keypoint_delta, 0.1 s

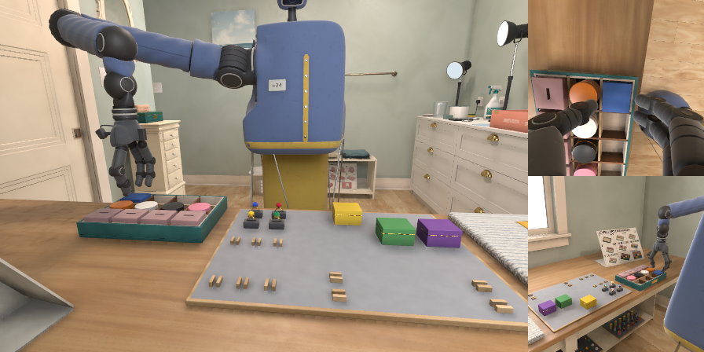R -366 217 768, 0 100 0, 14 0 99, 60, tips 0 -42 176, 15 40 178, -15 41 178. Base. Camera 1059, -1 26 97, 100 2 0

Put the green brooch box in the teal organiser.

R535489488499501495501500504t500499500i500502500m500500500 B500500500
